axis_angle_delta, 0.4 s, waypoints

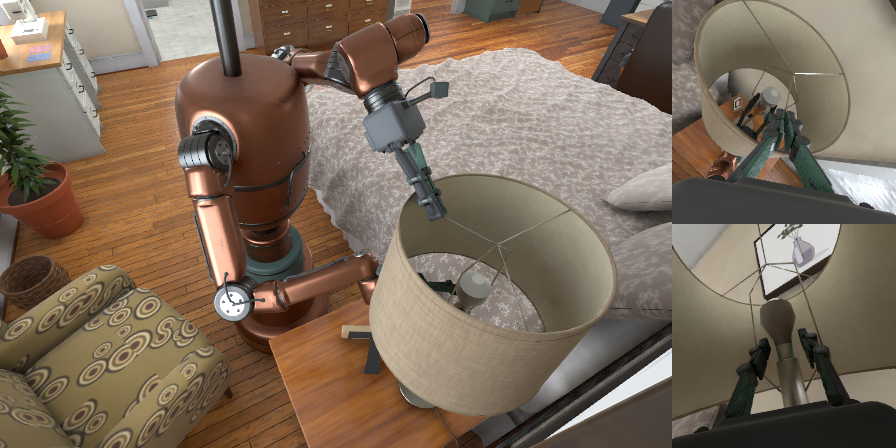R 711 -418 477, 70 -32 64, -41 -91 -1, 52. L 608 -384 674, 61 -39 -69, -24 -92 31, 3. Camera 581 -831 1079, -21 65 -73, 95 32 1

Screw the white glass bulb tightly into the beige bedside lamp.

right position: 0.1 0.0 0.1; rotation: -0.78 0.57 -0.25 0.3; gripper: 2.8
left position: 0.0 0.0 -0.1; rotation: 0.31 0.67 0.67 0.2; gripper: 0.0
